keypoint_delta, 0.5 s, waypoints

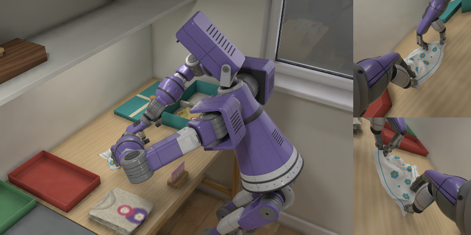R -204 1259 1648, -3 100 0, -98 -3 -20, 48, tips 15 15 125, 21 78 125, 4 78 125, -12 79 122. L -245 1234 1489, -2 100 2, 58 3 -81, 0, tips 15 -37 125, 22 -49 125, 3 -45 125, -13 -47 122. Base. Camera 1281, 0 55 83, 100 0 0

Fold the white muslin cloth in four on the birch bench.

R500508500493500498507500501t500505500i500496500m500496500r500496500 L500500500t504465482i496520490m503508495
